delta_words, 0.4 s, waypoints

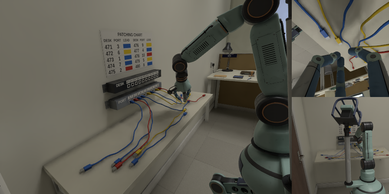R 216 322 844, 21 91 36, 1 -37 93, 15, tips 0 -8 147, 26 15 147, -7 5 146. Base. Camera 413, -2 33 94, 100 6 0

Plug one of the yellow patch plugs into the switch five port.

R right 10 down 25 away 3 cw 3 tipright 1 close 1t500500500i500500500m501499499 B500500500
